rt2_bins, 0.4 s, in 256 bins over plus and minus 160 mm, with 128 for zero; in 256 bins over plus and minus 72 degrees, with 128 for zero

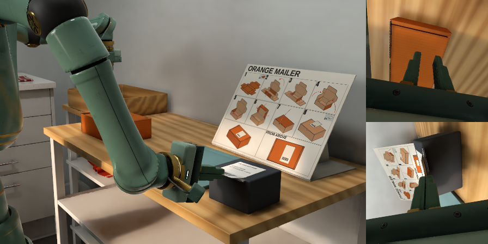R 379 -620 85, 97 6 -25, -25 -3 -97, 0. L 520 181 186, 0 -1 -100, 100 3 0, 22. Base. Camera -161 -1230 375, 58 79 -22, 80 -59 0

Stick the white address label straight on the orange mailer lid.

0 127 140 171 129 128 128 255 128 128 128 128 128 128 203 128 128 128
